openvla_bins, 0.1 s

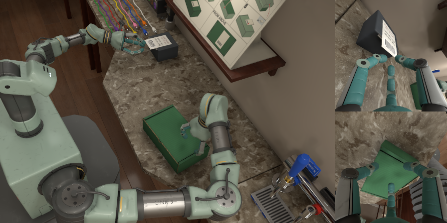R 103 108 1167, -16 51 85, -82 41 -40, 63, tips 0 -39 147, 34 20 146, -34 20 147. L -124 -319 1543, 96 19 20, 28 -60 -75, 22, tips 0 19 147, 17 -10 147, -16 -9 146. Base. Camera 1075, 7 -63 -77

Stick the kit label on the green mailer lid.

128 128 128 128 128 128 99 128 130 128 126 127 128 130 127 128 134 127 130 128 128 128 40 128 128 128 128 128 128 128 128 128 128 128 128
